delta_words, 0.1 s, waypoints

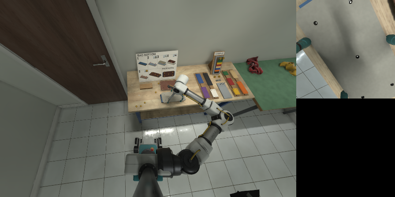R 253 903 438, 0 100 -1, 79 0 61, 143, tips 0 -76 201, 74 43 200, -64 33 202. Base. Camera 1780, 0 90 44, 100 0 0

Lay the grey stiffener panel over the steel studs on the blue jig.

R down 11 close 15t500504501i484489503m508499501 B499500500
